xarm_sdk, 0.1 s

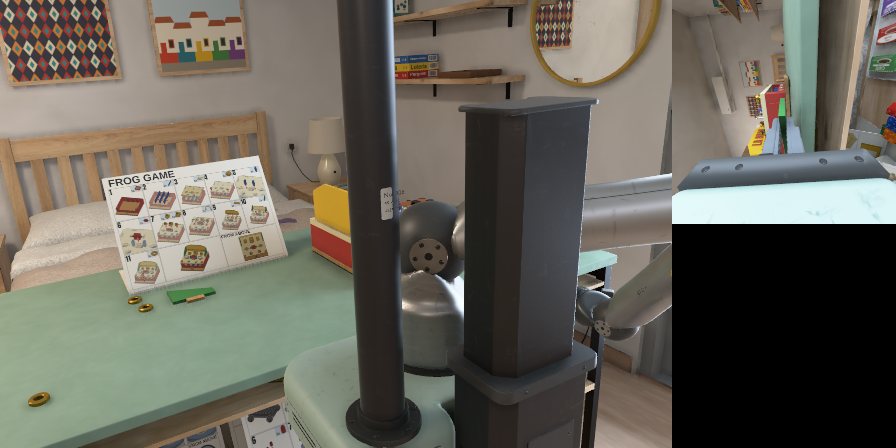R 251 -395 25, 100 1 -1, -1 -1 -100, 7. Base. Camera -518 408 502, 86 -41 -29, -45 -89 -7
arm.set_servo_cartesian([250.5, -395.4, 24.6, -90.5, -0.8, -89.3])
arm.set_gripper_position(55)
base.move(0.0, 0.0, 0.0)

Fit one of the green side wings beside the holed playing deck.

arm.set_servo_cartesian([260.0, -385.8, 72.3, -94.0, -8.4, -88.0])
arm.set_gripper_position(3)
base.move(0.0, -0.1, 0.0)
